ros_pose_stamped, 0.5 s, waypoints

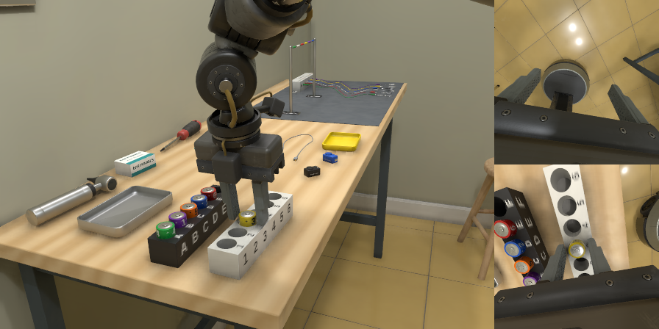R 389 -700 55, -13 -12 -99, -68 73 0, 36. L 527 -8 218, 0 0 -100, 0 -100 0, 110. Camera 581 -164 342, -32 -88 -35, -93 36 -4
right_pose: {position: {x: 0.3892, y: -0.7003, z: 0.0546}, orientation: {x: 0.365, y: -0.927, z: 0.031, w: 0.080}}
right_gripper: {position: 0.0357}
left_pose: {position: {x: 0.5271, y: -0.0082, z: 0.2181}, orientation: {x: -1.000, y: 0.000, z: 0.000, w: 0.000}}
left_gripper: {position: 0.1100}

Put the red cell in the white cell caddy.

right_pose: {position: {x: 0.3984, y: -0.7359, z: 0.0923}, orientation: {x: 0.365, y: -0.927, z: 0.031, w: 0.080}}
right_gripper: {position: 0.0437}
left_pose: {position: {x: 0.5271, y: -0.0083, z: 0.2183}, orientation: {x: -1.000, y: 0.000, z: 0.000, w: 0.000}}
